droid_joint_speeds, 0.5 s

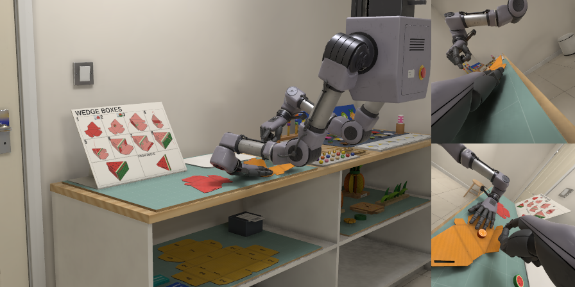R joints 25 2 94 48 -99 -59, 542 -147 886, 5 16 -99, 26 95 17, 0, tips 33 78 94, 26 110 121, 5 40 64, -11 37 59, -27 36 54. L joints 21 -5 73 54 -94 -85, 477 46 761, -6 -37 -93, 2 93 -37, 30, tips 56 -104 74, 30 -143 97, 5 -153 101, -20 -145 96, -44 -122 85. Torso joints 454. Base. Camera -736 1781 1297, 62 -77 -17, -78 -63 0

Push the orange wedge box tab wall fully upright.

[-0.38, -0.07, 0.30, -0.30, 0.30, -0.02, 1.00, 0.000, 0.000, 0.000, 0.000, 0.000, 0.000, 0.000, 0.000, 0.000, 0.000, 0.000, 0.000, 0.000, 0.000, 0.000, 0.00, 0.00, 0.00, 0.00, 0.00, 0.00, 0.71, 0.000, 0.000, 0.000, 0.000, 0.000, 0.000, 0.000, 0.000, 0.003, 0.001, 0.002, 0.005, 0.000, 0.000, 0.000, 0.000, 0.000, 0.000, 0.000]
